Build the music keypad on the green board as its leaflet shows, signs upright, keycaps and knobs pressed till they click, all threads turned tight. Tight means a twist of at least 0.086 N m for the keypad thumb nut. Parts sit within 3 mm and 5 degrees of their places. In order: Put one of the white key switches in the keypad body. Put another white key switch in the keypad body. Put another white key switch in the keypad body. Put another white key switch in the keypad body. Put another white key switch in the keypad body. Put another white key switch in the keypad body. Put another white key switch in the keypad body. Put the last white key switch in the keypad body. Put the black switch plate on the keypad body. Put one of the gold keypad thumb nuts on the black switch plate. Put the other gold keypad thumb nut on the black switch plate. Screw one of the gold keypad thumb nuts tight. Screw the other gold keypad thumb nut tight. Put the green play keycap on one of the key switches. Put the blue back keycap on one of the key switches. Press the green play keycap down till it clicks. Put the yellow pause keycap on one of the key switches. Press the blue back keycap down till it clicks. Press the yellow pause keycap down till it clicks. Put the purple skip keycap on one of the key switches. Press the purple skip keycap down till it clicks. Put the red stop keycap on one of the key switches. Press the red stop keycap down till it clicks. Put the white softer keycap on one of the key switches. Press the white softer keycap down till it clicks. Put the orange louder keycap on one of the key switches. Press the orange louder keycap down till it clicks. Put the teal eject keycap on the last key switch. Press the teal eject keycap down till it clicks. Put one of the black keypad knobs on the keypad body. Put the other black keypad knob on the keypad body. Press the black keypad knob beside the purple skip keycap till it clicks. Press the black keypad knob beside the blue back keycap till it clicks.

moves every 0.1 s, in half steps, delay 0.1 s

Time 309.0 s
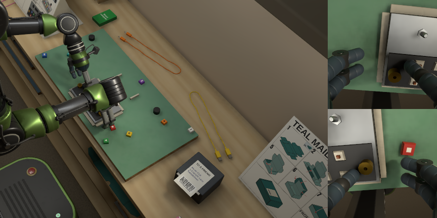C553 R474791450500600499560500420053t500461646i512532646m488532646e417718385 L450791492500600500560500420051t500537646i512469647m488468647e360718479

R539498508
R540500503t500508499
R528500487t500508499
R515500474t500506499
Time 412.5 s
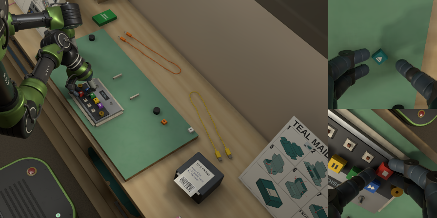C553 R453790477500600501402500519017t500482645i512516647m488517647e423718396 L433792532500600500449500586033t500526646i512476647m488476647e365718482

R500486497
R499478498
R494476499t500498500
R486478501500500503500t500501500i500501500
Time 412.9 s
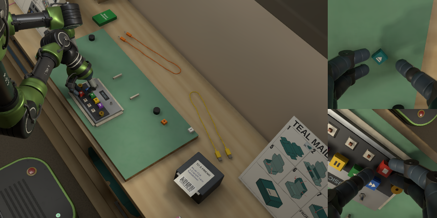C553 R453789477500600501402500519019t500480646i512516647m488517647e423718395 L433792532500600500449500586033t500526646i512476647m488476647e365718482

R474482502501500512500
R468484504503500518500
R468490504504500519500
R475494504502500516500
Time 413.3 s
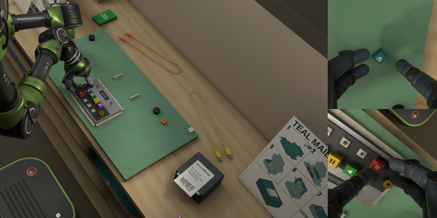C553 R449785477494600502402494519019t500481646i512517647m488517647e422718395 L433792532500600500449500586033t500526646i512476647m488476647e365718482

R484496502
hold
hold
hold
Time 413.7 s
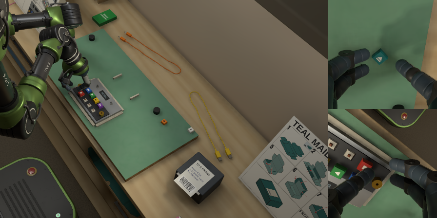C553 R446785478488599502402488519019t500481646i512517647m488517647e423718395 L433792532500600500449500586033t500526646i512476647m488476647e365718482

R500504497t500499500i500501500m500502500
R499508496t500493500i500507500m500508500
R499510496
R499510498
R499512498
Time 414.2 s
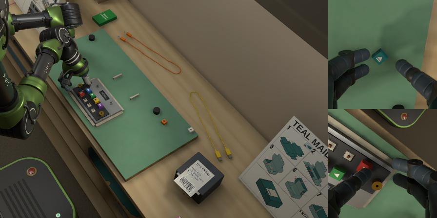C553 R446786478488599502402488519031t500475646i512523647m488523647e423718395 L433792532500600500449500586033t500526646i512476647m488476647e365718482

R499514498
R499518498
R499520498
R496520498t500499500
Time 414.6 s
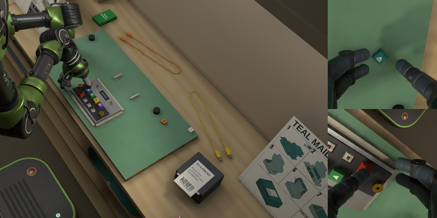C553 R446787478489599502402489519032t500475645i512524647m488524647e423718395 L433792532500600500449500586033t500526646i512476647m488476647e365718482

R496516498
R496502498t500497501
R496488498
R496478498t500496502
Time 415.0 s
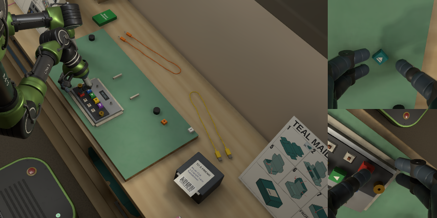C553 R447788478490599502402489519032t500476644i512524647m488525647e423718395 L433792532500600500449500586033t500526646i512476647m488476647e365718482

R500474497
R518476491t500500501
R545482484t500501500
R590490473500500497500
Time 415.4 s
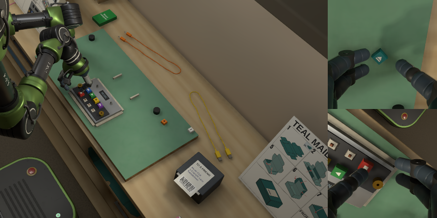C553 R447784478488599502402488518035t500473646i512524647m488525647e423718395 L433792532500600500449500586033t500526646i512476647m488476647e365718482

R627496463
R652498456501498494500
R661500452500498493500
R663500451
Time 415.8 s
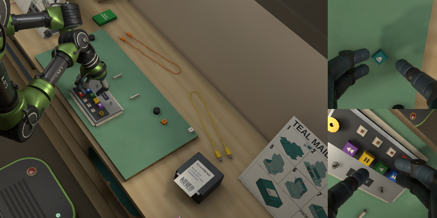C553 R466783472489599502402489518034t500474646i512524647m488525647e423718394 L433792532500600500449500586033t500526646i512476647m488476647e365718482

R663500451498500491500
R663500451498500491500
R663500451498498491500
R664500449500498493500
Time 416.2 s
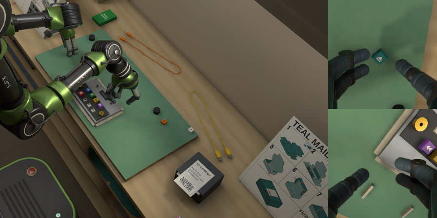C553 R497784463493600502402492518034t500474646i512524647m488525647e431718399 L433792532500600500449500586033t500526646i512476647m488476647e365718482

R664500449500498493500
R666506451498500491500
R664516452498500491500
R664528452498500491500
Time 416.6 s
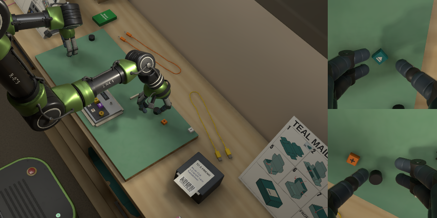C553 R525785455496600501402496517034t500474646i512524647m488525647e444714406 L433792532500600500449500586033t500526646i512476647m488476647e365718482

R658534454
R631534462500498493500
R596528471
R552516483
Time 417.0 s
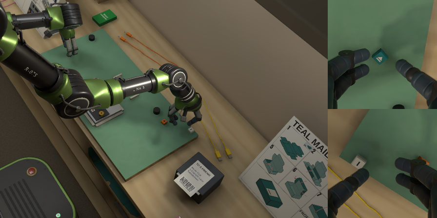C553 R548790449498600500401498517034t500474646i512524647m488525647e460708411 L433792532500600500449500586033t500526646i512476647m488476647e365718482

R521506492
hold
hold
hold
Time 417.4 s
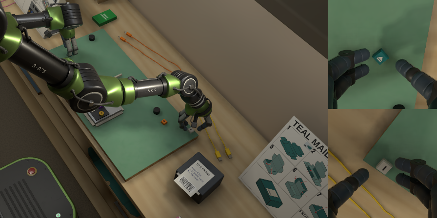C553 R555792446500600500401500516034t500474646i512524647m488525647e466704412 L433792532500600500449500586033t500526646i512476647m488476647e365718482

hold
hold
hold
R498496501
